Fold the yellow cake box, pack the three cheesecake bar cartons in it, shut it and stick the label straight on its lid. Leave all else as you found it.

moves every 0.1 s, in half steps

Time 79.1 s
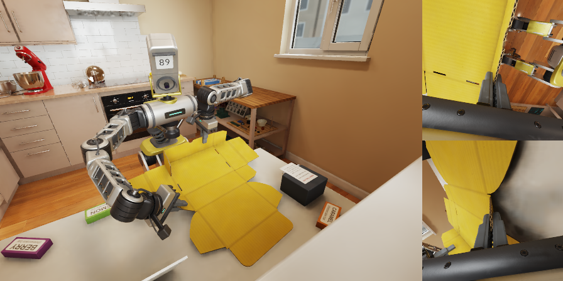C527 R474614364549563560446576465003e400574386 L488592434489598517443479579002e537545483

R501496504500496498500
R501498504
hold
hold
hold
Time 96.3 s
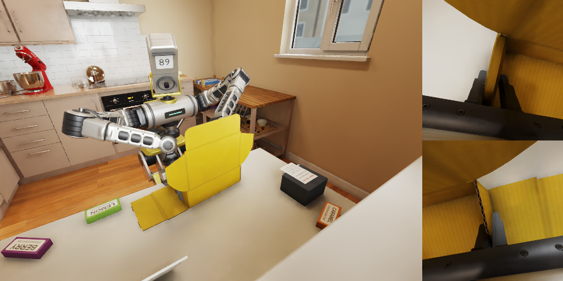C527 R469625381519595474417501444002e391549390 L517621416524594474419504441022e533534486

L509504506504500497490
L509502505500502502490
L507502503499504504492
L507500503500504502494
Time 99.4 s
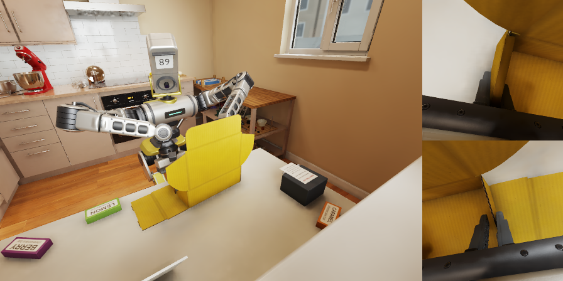C527 R467614384520594474419501442014e384545393 L518624417519595473418500443009e538539488

R480468491513458479500
R481482485516442473496
R478488481517436469500
R478490480517434469500
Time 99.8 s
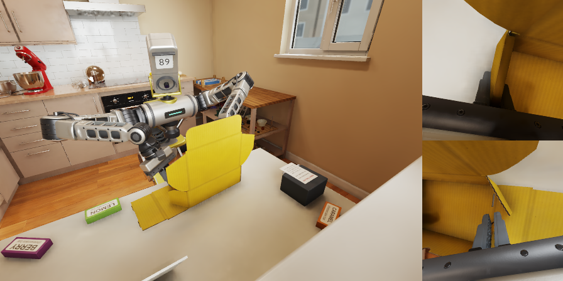C527 R462607382544590497449522417007e366555395 L518624417519595473418500443009e538539488

R478492480517434469500
R480496477514434467500
R487504470501438459500
R491514463487444451493
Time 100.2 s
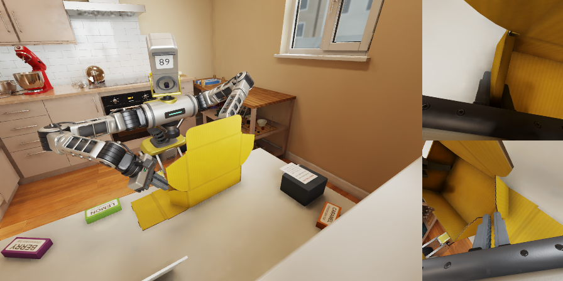C527 R457606377559575528499536407007e361565395 L518624417519595473418500443009e538539488

R495524458481448449500
R498528456478450447500
R503530459478450447500
R508530466479454451500e552530474 L502504500
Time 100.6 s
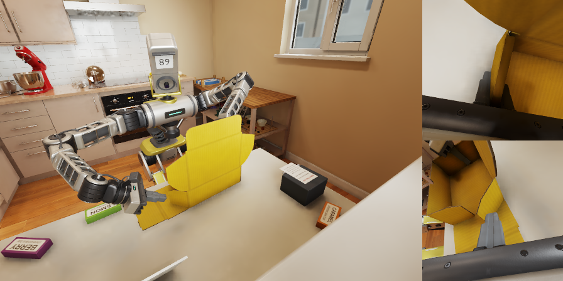C527 R457612368571555544544514411000e366572393 L518624417519595473418500443009e538539488

R528536477486468466500
R543540492493486485500
R530528531497496496500
R508510566
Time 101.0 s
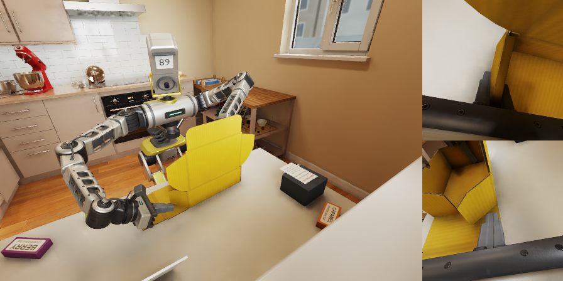C527 R463619367572546551558500419000e374577389 L518624417519595473418500443009e538539489

R505500576498506500500
R522500569500512500500
R541500558500518500500
R557500545500522500500
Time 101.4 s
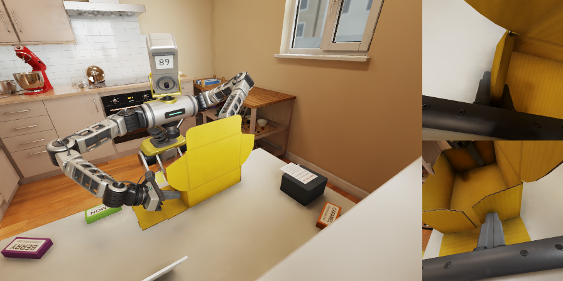C527 R466619380575547547553500415000e365576393 L518624417519595473418500443009e538539489

R567500525500526500500e511490494
R572500507500528500500
R566498492500528500500
R546496484500524500500
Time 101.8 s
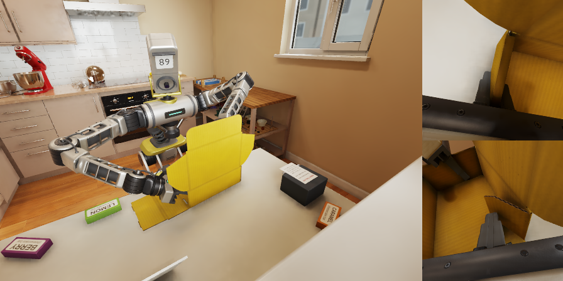C527 R480619385583547531535500406000e370574391 L519624417519595473418500443009e538539489

R488482480500508500500
R431464480502490500500
R405458478507486503500
R411464477514492508500
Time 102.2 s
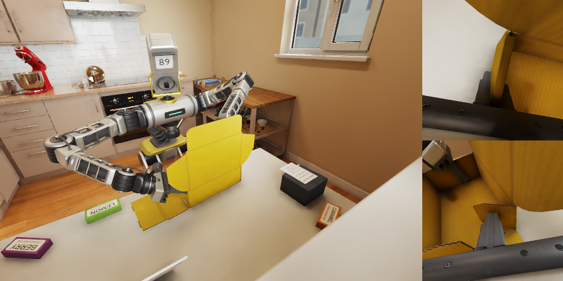C527 R475614381583547529533501406000e363573394 L519624417519595474418500443009e538539489

R429474476529508517500
R447484475544524529500
R455488474551530534500
R456490471551532536500e495484505
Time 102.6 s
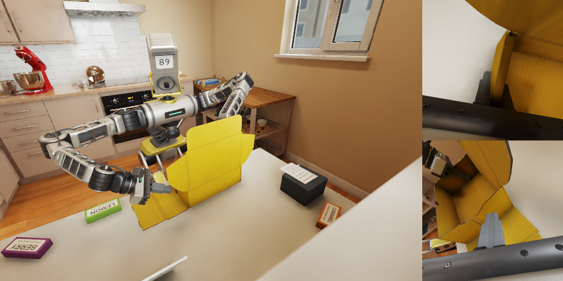C527 R461609376579551534521528406000e358571397 L519624417519595473418500443009e538539489

R456492471551534536500e498482502
R459490473551534534500
R459488473551534534500 L502504500496502501500
R459488473551534536500 L502504500492502503500
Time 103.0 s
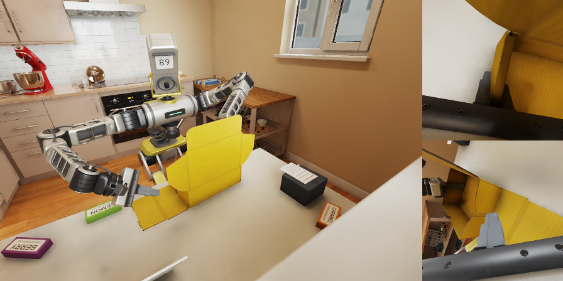C527 R450606369573558536484566427000e357568398 L518624417518595473418499443009e539539489

R459492473553532535500 L502504500491502506500
R456498471548530532500 L502504500491500506500
R442514459530522523500 L502504500491500506500
R428528450511510514500 L502504500491502506500
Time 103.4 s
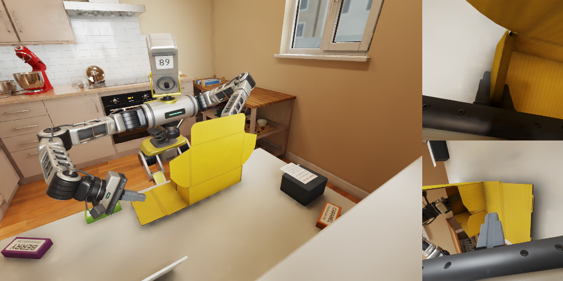C527 R442605363568561541457578455000e358567397 L519624417514594470418494443009e541540492

R431542453
R449550464499500504500e509504494
R474562480 L502504500496500499500
R497564494
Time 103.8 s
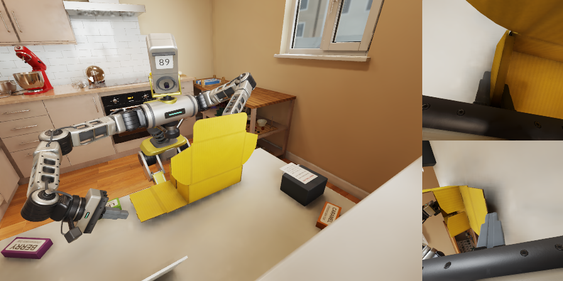C527 R428616354566563540452577458000e360569396 L519624418511594468418491443009e542541493

R502544502498500500500
hold
R500502500
hold
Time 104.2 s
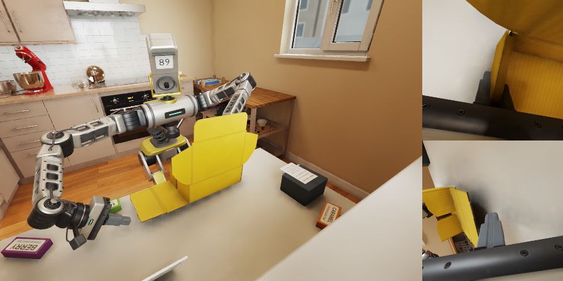C527 R429622355566564540452576457000e360570395 L519624418511594468418490443009e542541493

R502500502
R516500511
R532502523
R541502527
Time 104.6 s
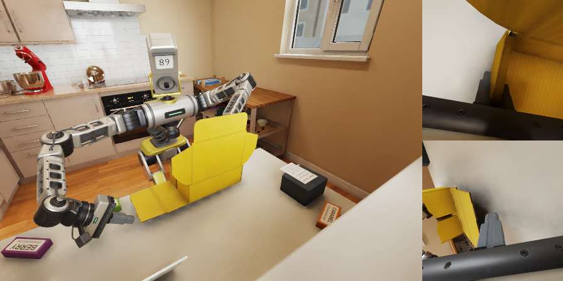C527 R431622356566564540452576457000e360570396 L519624418511594468418490443009e542541493

R539498528 L502504498497502496500
R532478523495500497500 L500504498502502489500
R528454519491500494500 L499504496507502483500
R532440523489500494500 L499504496505502485500
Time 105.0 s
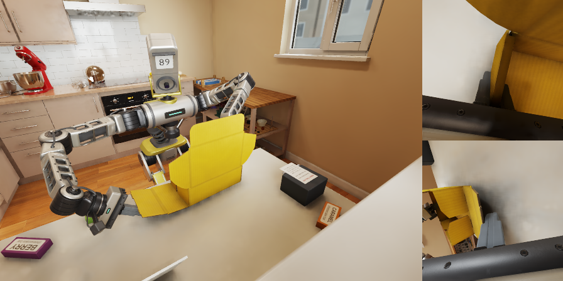C527 R439619361567564538452576456000e358569397 L519624418515594471418496443009e539539490

R539438528487500496500
R540442530487500498500
R542452531489500498510
R549462536489500498509
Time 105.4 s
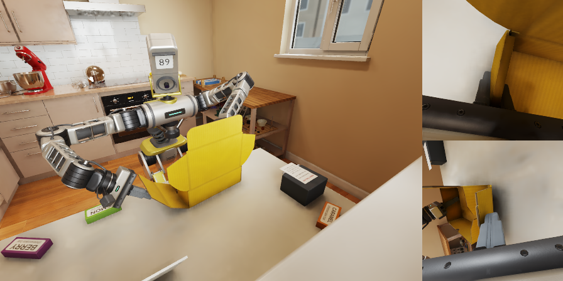C527 R447605368569566531454572448010e356567399 L519624418519595474418501443009e539539489

R554466539489500498508e506480499
R553474537489500496500
R549484534489502496514 L500504498
R546496532489502496500
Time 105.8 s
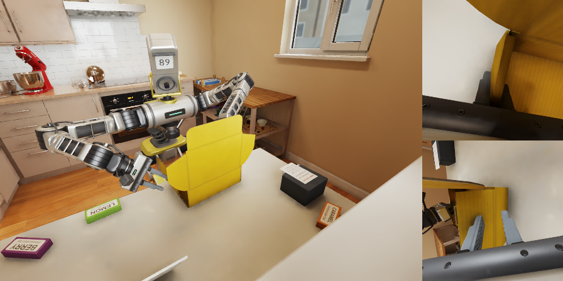C527 R458600375571567525455569443032e357564398 L519624417519595473417501444009e539539489

R544502531489500496511
R539512528492500499500
R535518524494502503505
R528526521493504507500
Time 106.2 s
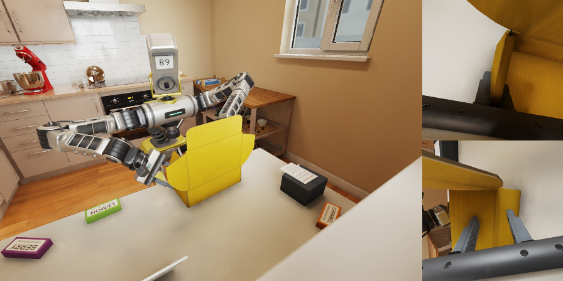C527 R466601381571567520455565439048e361562396 L519624417519595473417500444009e539539489

R526530520492506514504
R519538515486508523500
R514540512479512532495e545452490
R507540505476516537500e553448491
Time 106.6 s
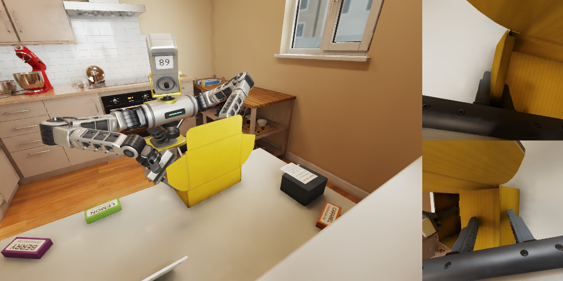C527 R471608385561579508442551436047e368556394 L519624417519595473417501444009e539539489

R500540498474516537491e557460490
R495544497474516537500e561468489
R496550499476516537497e571474489
R497550496476516535500e578476490
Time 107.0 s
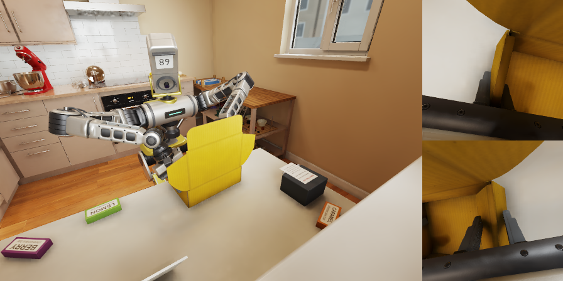C527 R471614385541590488427525437036e380548392 L519624418519595474418501443009e539539489

R497550496478514534496
R493532493479514532500e572488495
R490518492483512527490e556500496
R490504492489508516489e528502499
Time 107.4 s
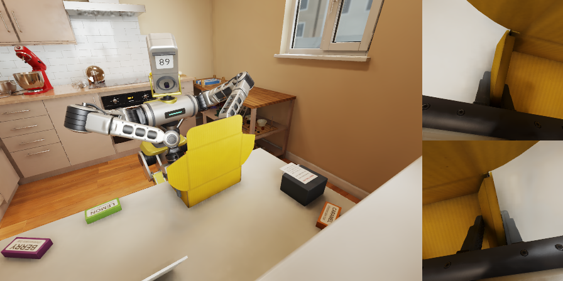C527 R470621384517594469417496444031e394545391 L519624418519595473418500443009e539539489

R490506492494504511490
R490506492497502507490
R490504492499500504490
R490502492500498502490
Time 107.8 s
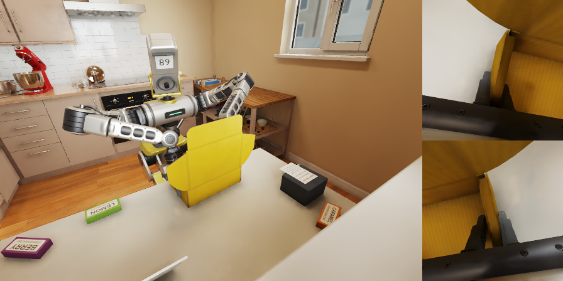C527 R469621383519594470417498444021e392547391 L518624418519595473418500443009e539539489

R493500493502496500490
R495498495502498500491
R497498496498500502493
R500498498498500502495
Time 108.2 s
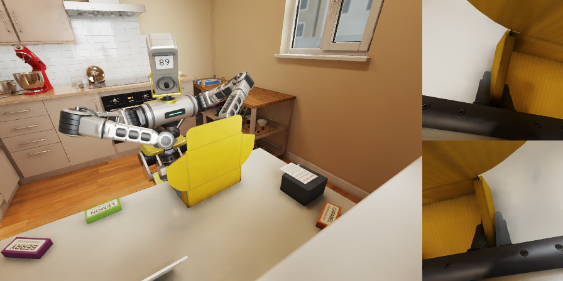C527 R468621382521594472418501443010e388548391 L518624417519595473418500443009e539539489

R502500500498500502495
R500500500500500500495
hold
hold
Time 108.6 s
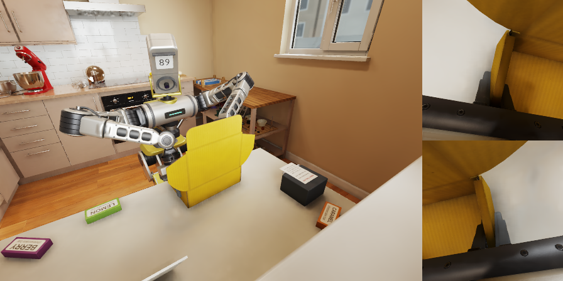C527 R468621382520594472418500443009e389548391 L518624417519595473418500443009e539539489

R502512500500498500507 L502504498498500498507
R502522502
R500530502
R500534502
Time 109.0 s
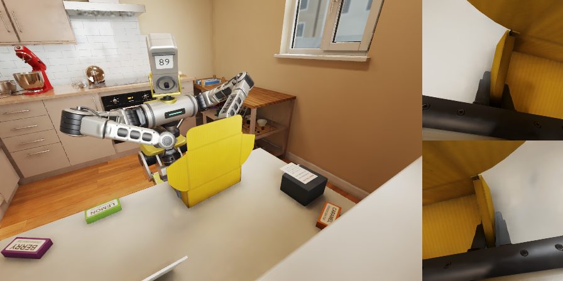C527 R468622382520593470418500443009e389548390 L518624418519595474418500443009e539539489

R500538502504498501507
R500538502 L502504498498500498515
R500534500
L500498498
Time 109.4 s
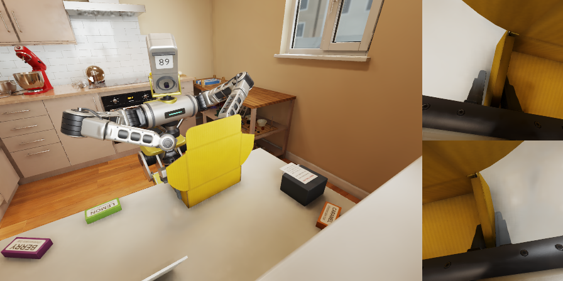C527 R468624383519594472418500443010e390549390 L518624418519595473418500443024e539539489

R500518500 L494464509
R502506500500498498514 L485424521
R502504500 L480400526e490444548
R500496500 L483402529500502500507
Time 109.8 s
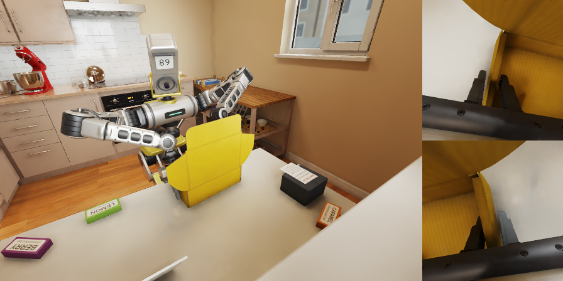C527 R469624383519594473418500442024e390549390 L516611421519594472418500443024e538532495

R490464510e483478509 L511432537507506503500
R483424521 L541466546514508508513
R481400528 L556482551516510509500
R472406523500496502518 L557484549516510509508
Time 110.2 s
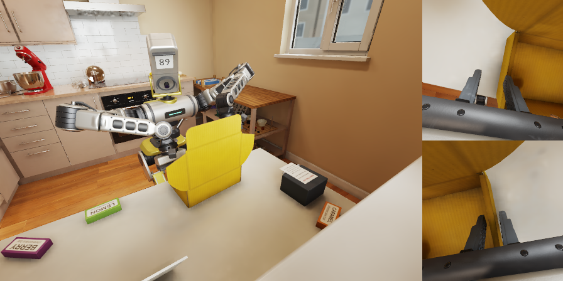C527 R466610387520594472419500442024e384544393 L522600431514597479415501448039e543531507

R439436490501470508500 L555484547516510509500
R407468456503440516530 L555484547518510509507
R390484438503426520500 L553484547518510509500
R387486437503422520509 L553482547516508507508
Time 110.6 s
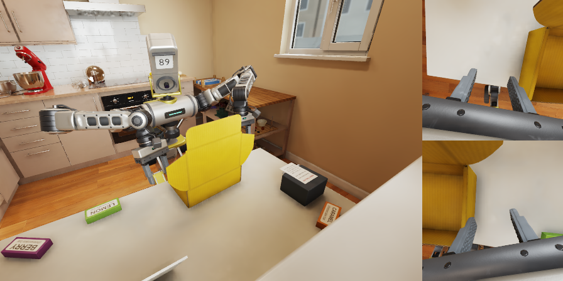C527 R448600380520596481444495417059e366550397 L534596441506599490411501455054e548535516

R380494442504420522500 L555482549516508507500
R371504450504418522500 L555482547517510507500e507508527
R365516461504418522500 L538490534513508506500e503502516
R363524470504418522500 L515496514
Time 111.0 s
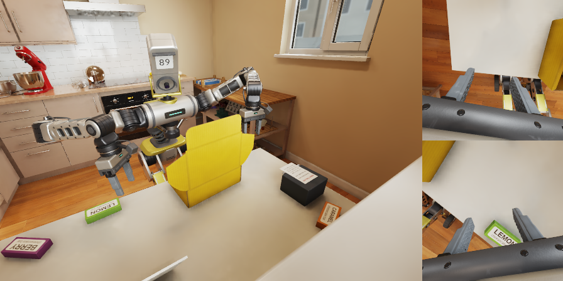C527 R422600370513599494502494400068e351562403 L545593450500600500408500461062e550537522

R360530476504418524500
R362532480502420522500
R406522486503446516500 L500500500
R460510495501478508500
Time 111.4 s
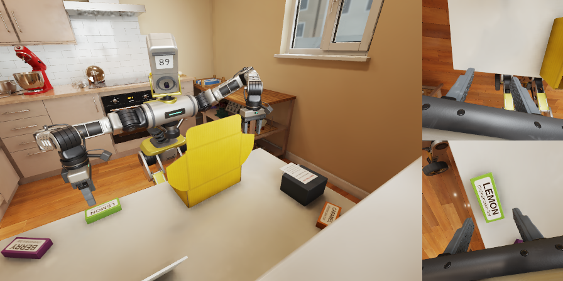C527 R396606366502600500552499415068e342571410 L545593450500600501408501461062e550537522

hold
hold
R500532498500500502500
R500562500500498502500
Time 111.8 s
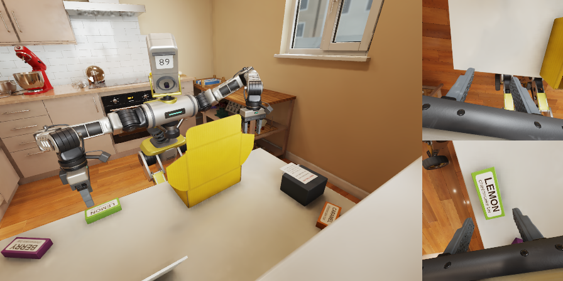C527 R395609366500600500554500416068e342572411 L545593451500600501408501461062e550537522

R500570500500498500500
R500562500
R500552500
R500540500
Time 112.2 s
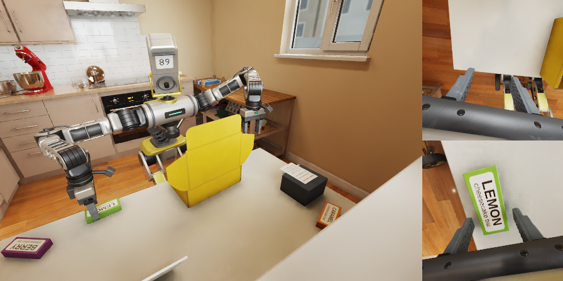C527 R395621366500600500555500417068e340574412 L545593450500600501408501461062e550537522

R500522500
hold
hold
R500500500500500500460
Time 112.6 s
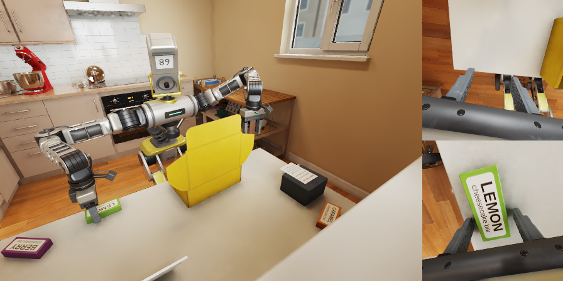C527 R395625366500600500555500417068e340575412 L545593450500600501408501461062e550537522

R500500500500500500460
R500500500500500500460
R500500500500500500490
R500500500500500500490
R500500500500500500490
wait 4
R500446500
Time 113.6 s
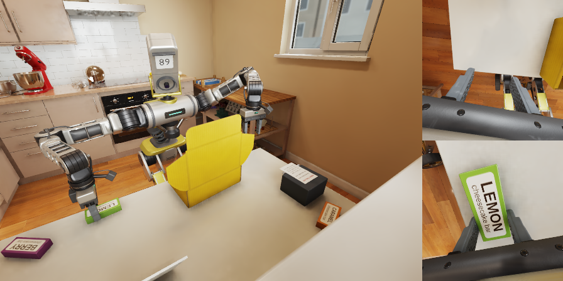C527 R395625366500600500555500417047e340575412 L545593450500600501408501461062e550537522

R504394499500502500500
R525382504500516500500
R550406509500534500500
R580440514500558500500e544444464
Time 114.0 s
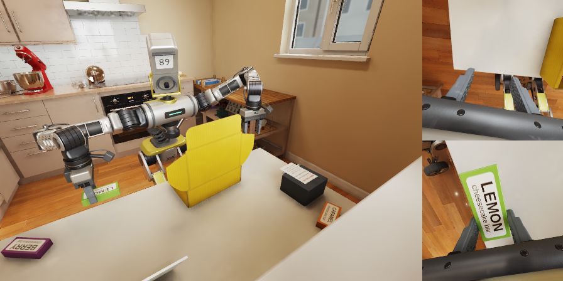C527 R400604367500600500544500410047e344569408 L545593450500600501408501461062e550537522

R603468518500578500500
R616482522500588500500
R621490527500588498500
R620492538500574498500
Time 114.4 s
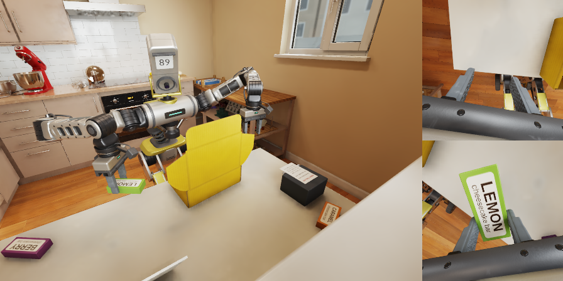C527 R424599371500600500485500401047e358556399 L545593450500600501408501461062e550537522

R619496552500558498500
R613500563500544498500e584452479
R610500572502532498500e587456485
R609500574502528498500e592460490
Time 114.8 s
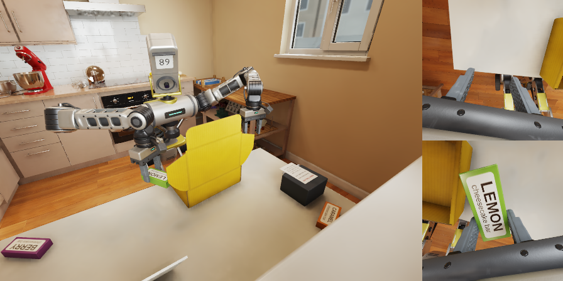C527 R448598384500600500453500412047e377546394 L545593450501600501408501461062e550537522

R609500576500528498500e599462497
R607500577500528498500e604464504
R607500577502528498500e608470511
R609500574502528498500
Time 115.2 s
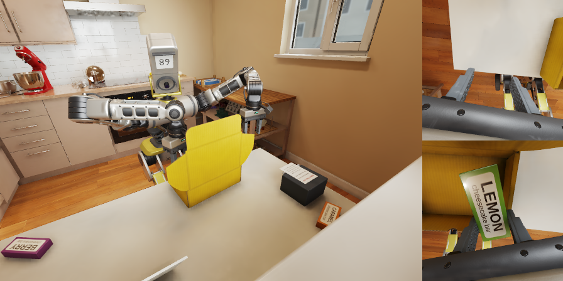C527 R471598400500600500435500424047e399538395 L545593450500600501408501461062e550537522

R609502576500526498500
R607506577500528498500
R602516571500528498500
R578548553500520498500
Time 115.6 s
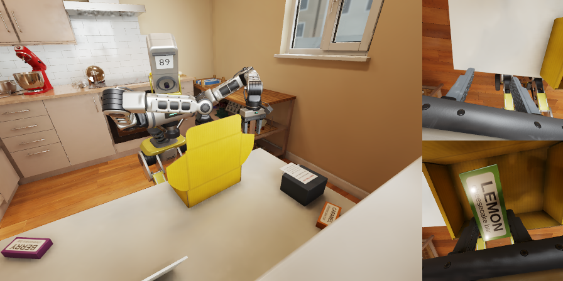C527 R494600416500600500421500439047e424536401 L545593450500600501408501461062e550537522

R549580534500510498500e561528514
R523590514502504498500e535532500
R507582503
R500566498
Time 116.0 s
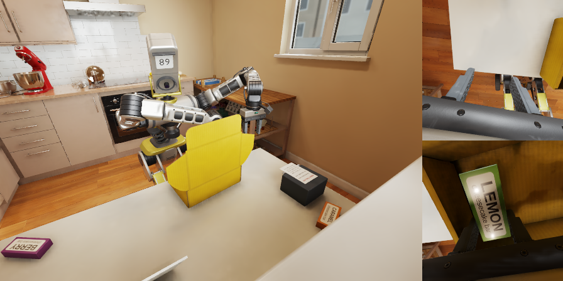C527 R500617420500600500418500443047e433542403 L545593450500600501408501461062e550537522

R500550498
R500526500
R500508500
hold
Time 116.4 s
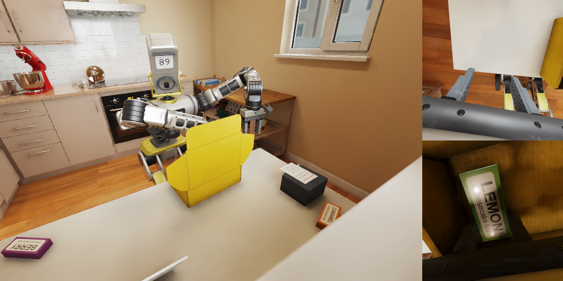C527 R500624420500600500418501443047e434545402 L545593450500600501408501461062e550537522

hold
R500500500500500500510
hold
hold
hold
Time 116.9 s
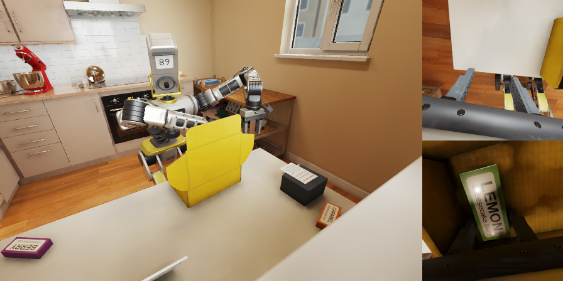C527 R500624420500600500418501443057e434545402 L545593450500600501408501461062e550537522

R500476500
R500432500
R500398500
R498388500
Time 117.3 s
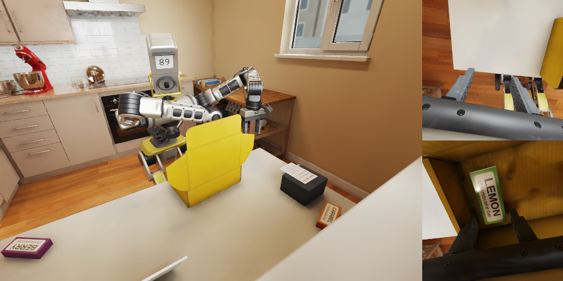C527 R500608420501600500418501443057e432540403 L545593450500600501408501461062e550537522

R474412482500496500500
R433456453500488502500
R402490430500482502504
R393500423500480500500e388504463
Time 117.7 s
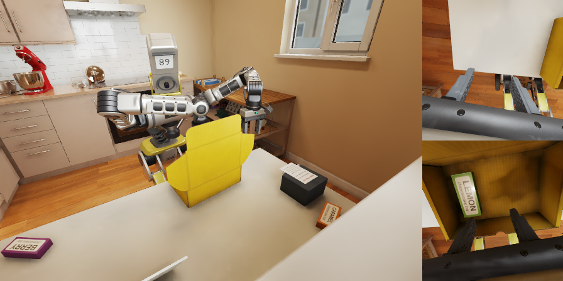C527 R488600412501600500423500437059e417536399 L545593450500600501408501461062e550537522

R391498424500480500504
R391496424500480500500
R393498423500482502500
R393498423498482502500
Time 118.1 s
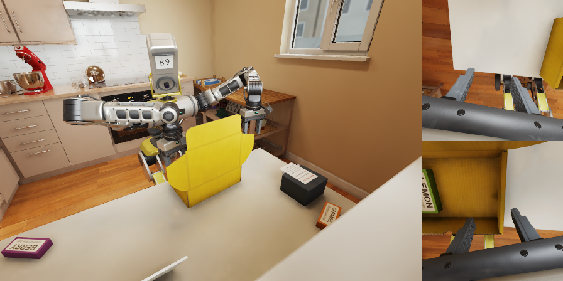C527 R465599396501600500433501426063e392540394 L545593450500600501408501461062e550537522

R393498423498480502503e399530502
R391498424500480502500e404532509
R391498426500480502500e409538514
R390500428498480502500e416542519
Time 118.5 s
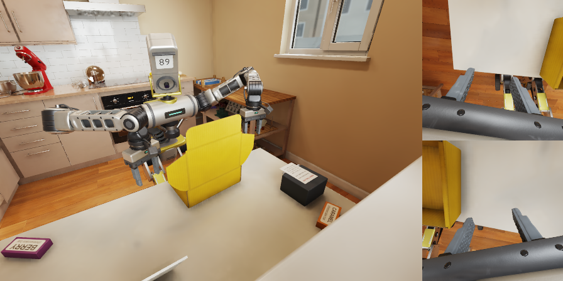C527 R442599380501600501444501417066e371548395 L545593450500600501408501461062e550537522

R390502430498480500500e423544522
R387506433500480500500e429544525
R383508435500482502503
R382510440498482502500
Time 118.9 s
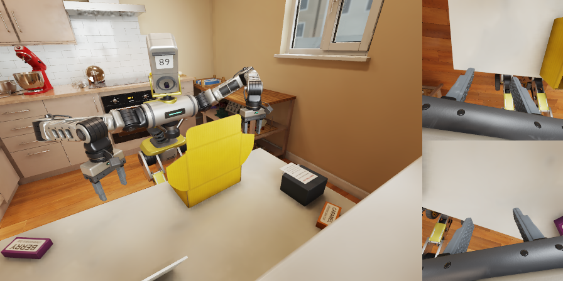C527 R414600364501600501458501409069e355557401 L545593450500600501408501461062e550537522

R382512442498480502500
R382512442498480502500
R382512442500480502500
R382514440500482502500
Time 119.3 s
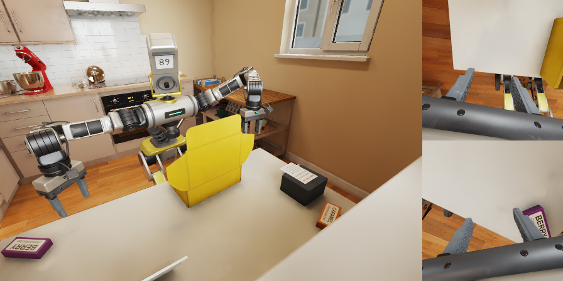C527 R392602354501600500471501404069e346566406 L545593450500600501408501461062e550537522

R382514440498482502500
R382512442498480500500
R382512442498480500500
R382512440498480502500
